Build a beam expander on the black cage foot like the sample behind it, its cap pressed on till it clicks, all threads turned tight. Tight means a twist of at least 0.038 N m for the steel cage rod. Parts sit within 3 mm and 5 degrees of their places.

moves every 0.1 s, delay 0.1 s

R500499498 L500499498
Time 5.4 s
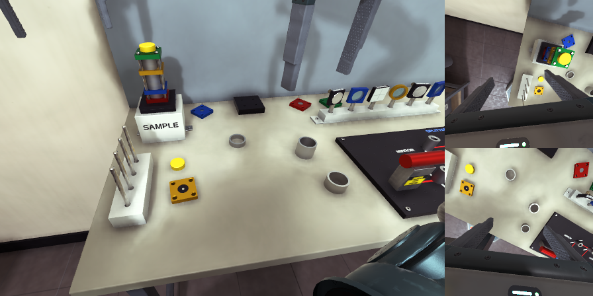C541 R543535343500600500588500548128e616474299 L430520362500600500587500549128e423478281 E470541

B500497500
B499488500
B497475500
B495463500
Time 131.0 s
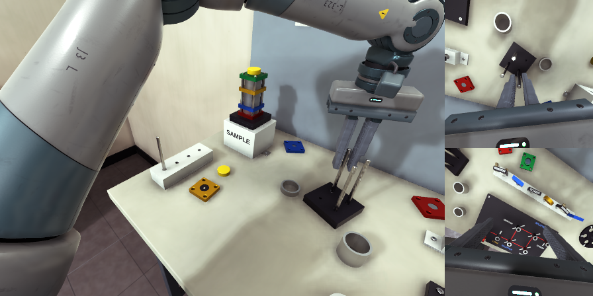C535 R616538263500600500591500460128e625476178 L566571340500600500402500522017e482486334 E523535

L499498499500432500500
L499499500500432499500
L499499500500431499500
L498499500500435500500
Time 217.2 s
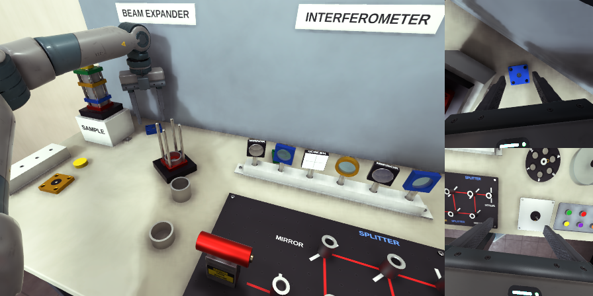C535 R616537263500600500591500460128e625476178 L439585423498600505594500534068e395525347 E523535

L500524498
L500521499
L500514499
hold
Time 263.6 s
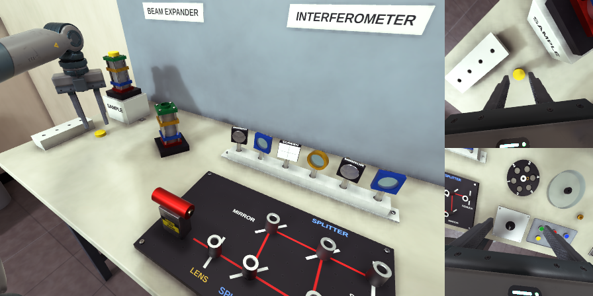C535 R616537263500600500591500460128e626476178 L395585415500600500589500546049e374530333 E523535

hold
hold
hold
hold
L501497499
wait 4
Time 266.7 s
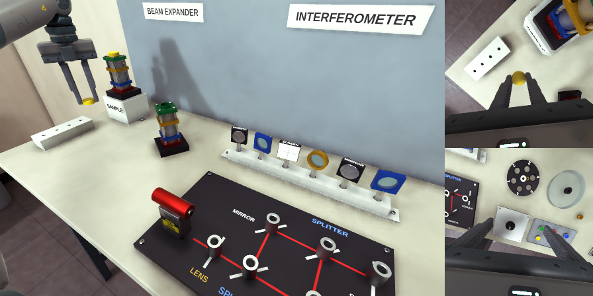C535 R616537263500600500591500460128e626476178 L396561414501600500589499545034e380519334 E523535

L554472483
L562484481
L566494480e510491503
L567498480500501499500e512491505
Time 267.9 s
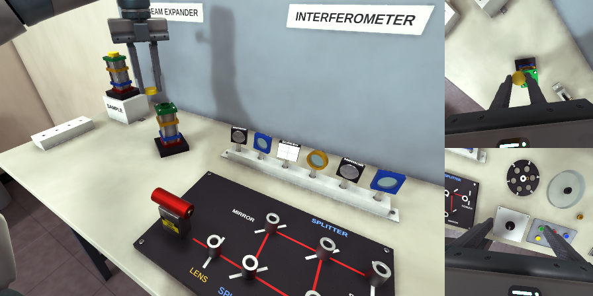C535 R616537263500600500591500460128e625476178 L454549397499600500590501543034e396506340 E523535

L511514495
hold
hold
hold
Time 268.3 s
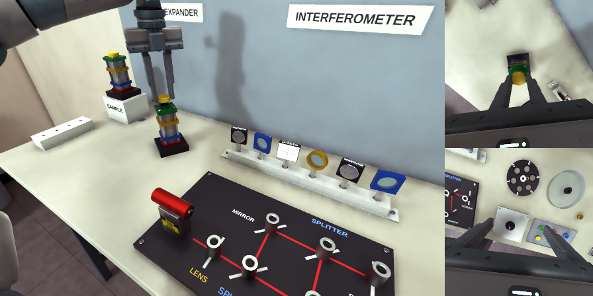C535 R616538263500600500591500460128e625476178 L460554395500600500590501543034e398507341 E523535

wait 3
L499500499
hold
hold
L499502499
L499505500
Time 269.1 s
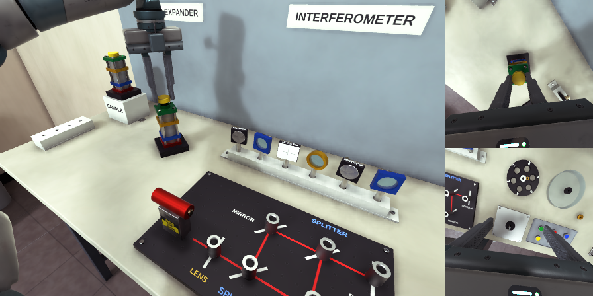C535 R616538263500600500591500460128e625476178 L460554395500600500590500543034e398507341 E523535

L499507500
L499508499
L500508499
L500507499
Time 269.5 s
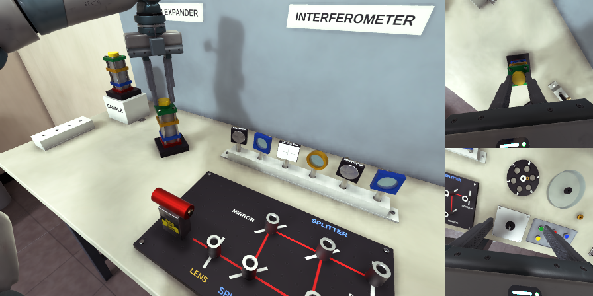C535 R616538263500600500591500460128e625476178 L460557395500600500590500543034e397508341 E523535

L500505499
hold
L499505499500501500500
hold
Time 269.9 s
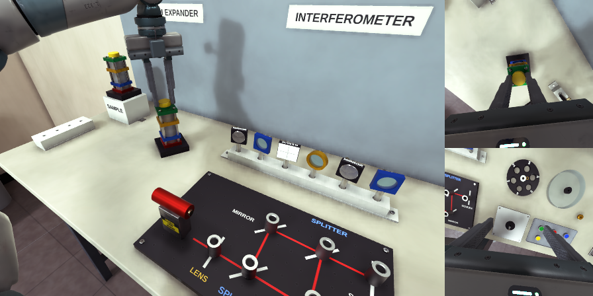C535 R616538263500600500591500460128e625476178 L460557395500600500590500543035e397509342 E523535

hold
hold
L499501499
L499498499
L499495499
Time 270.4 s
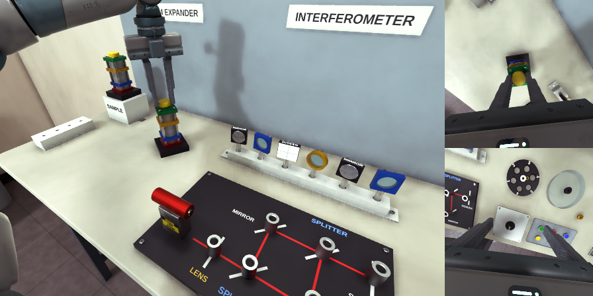C535 R616538263500600500591500460128e625476178 L460557395501600501591499542034e396509342 E523535

L500493499
L500492499
hold
hold
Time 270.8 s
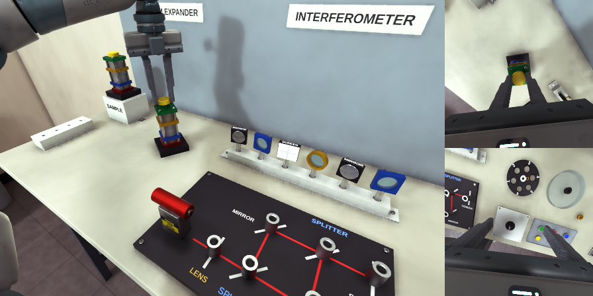C535 R616537263500600500591500460128e625476178 L460555395500600500591500542034e397508341 E523535

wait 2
L500503499500499500500
L500506499
L500508499
L500508499
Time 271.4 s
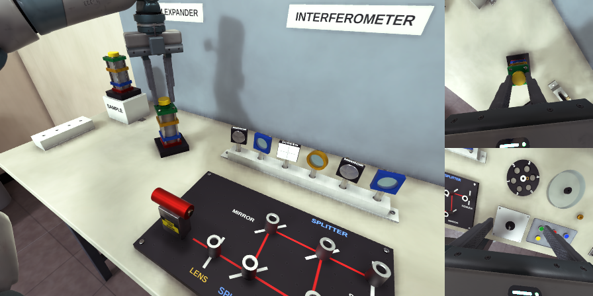C535 R616538263500600500591500460128e625476178 L460556395500600500590500543034e397509341 E523535

hold
hold
hold
L500500499500500500516
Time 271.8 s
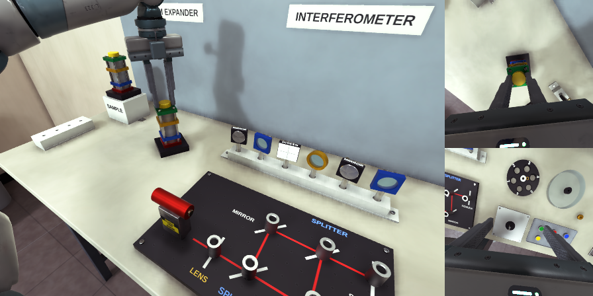C535 R616538263500600500591500460128e625476178 L460558395500600500590500543034e397509342 E523535

hold
L500500499
hold
L500495498
L500489499
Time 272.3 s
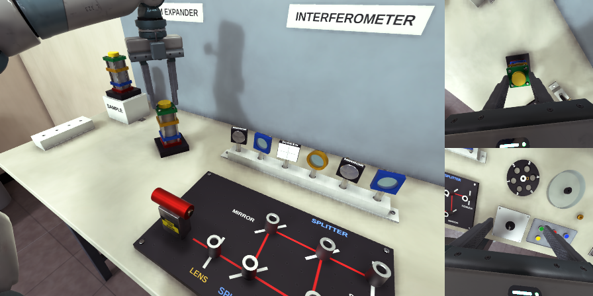C535 R616538263500600500591500460128e625476178 L460559395500600500590500543050e397510342 E523535

L500486499
L500489499
hold
hold
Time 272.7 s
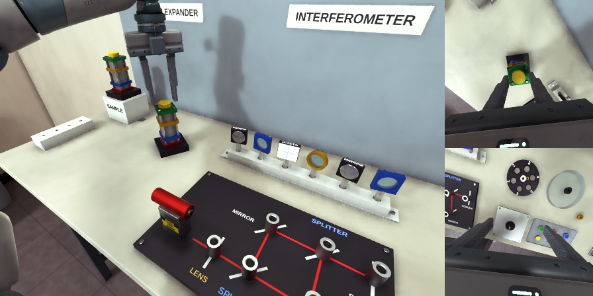C535 R616538263500600500591500460128e625476178 L461555395500600500590500543050e397508342 E523535

hold
L500499499500500500464
hold
hold
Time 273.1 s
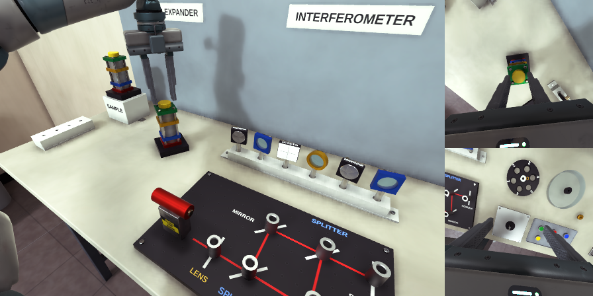C535 R616538263500600500591500460128e625476178 L461555395500600500590500543043e398508341 E523535

hold
L499501499
L499505499
L499508499e500501500
L500510499
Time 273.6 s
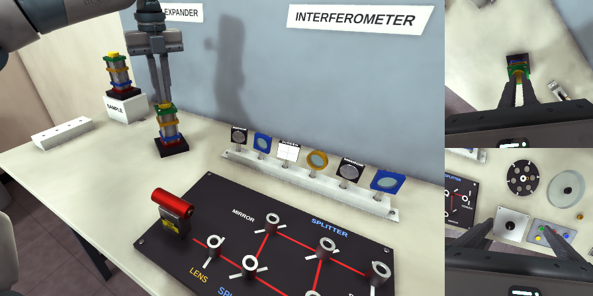C535 R616538263500600500591500460128e625476178 L461555395500600500590500543014e397508342 E523535

L500513499
L500516499
L499517499
hold
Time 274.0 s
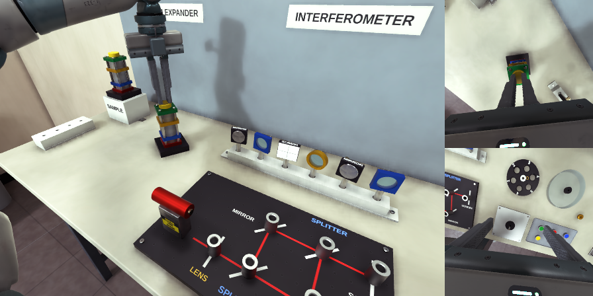C535 R616537263500600500591500460128e625476179 L461556396500600501590499543014e397508342 E523535

hold
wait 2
L499508499
L499497499
L499483499
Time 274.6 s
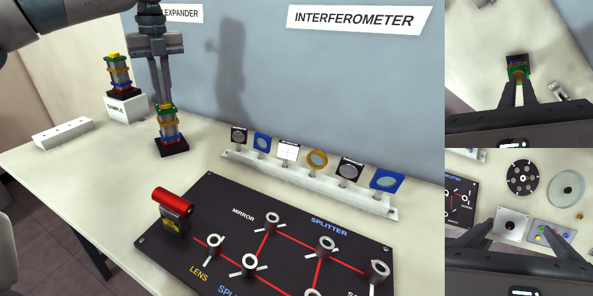C535 R617538263500600500591500460128e625476179 L461556396500600501590500543014e397508342 E523535

L500466499500500500540
L500448498500500500540e515476496
L500441497500500500540e520468493
L500448498500500500540e520467491
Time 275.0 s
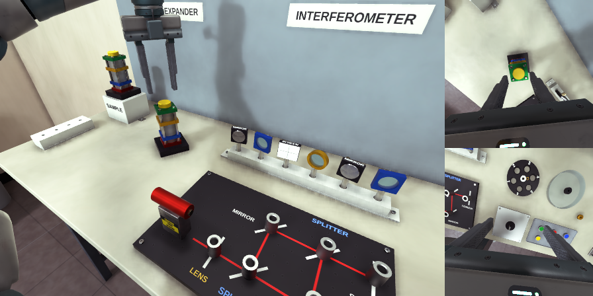C535 R616537263500600500591500460128e625476178 L461545395500600500590500543054e400505341 E523535

L500460499500500500540e517474492
L500476499500500500516e511484495
L499488499
hold
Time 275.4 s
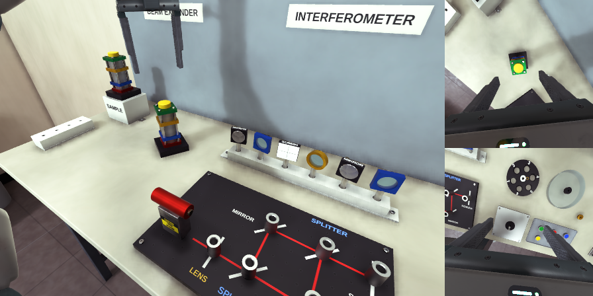C535 R616537263500600500591500460128e625476178 L461533395500600500590500543100e405496338 E523535

hold
hold
L500499499
hold
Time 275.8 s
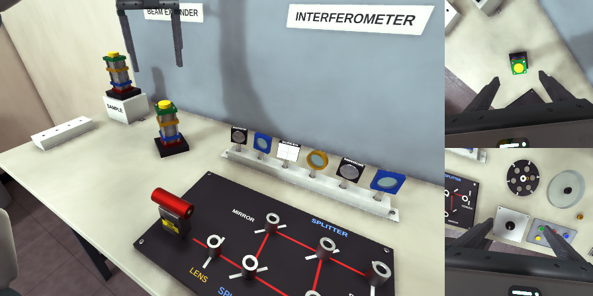C535 R616537263500600500591500460128e625476178 L460533395500600500590500543100e405495338 E523535

hold
hold
hold
hold
